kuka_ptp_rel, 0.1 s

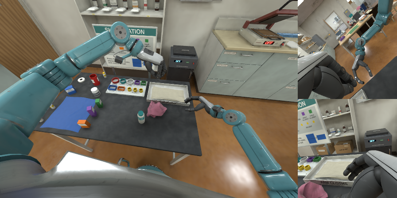R joints 20 32 -23 97 67 -42 30, 511 -130 121, 0 81 -59, 100 0 0, 46, tips 15 17 124, 21 77 126, 4 77 126. L joints 79 35 -63 89 109 -66 -41, 496 57 310, 1 -26 -96, -4 96 -26, 0, tips 12 -45 122, 23 -48 125, 4 -54 126. Torso joints 358. Base. Camera 125 17 608, 61 14 -78, 22 -98 0

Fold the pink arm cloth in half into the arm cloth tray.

R: PTP_REL {A1 0.50, A2 -0.03, A3 -0.43, A4 0.40, A5 -1.64, A6 -0.76, A7 1.01}
R: GRIP(46.2)
L: PTP_REL {A1 -0.29, A2 0.82, A3 -0.30, A4 1.26, A5 -1.15, A6 1.26, A7 1.69}
L: SET_index({index_x 1.1, index_y -1.3, index_z -0.2})
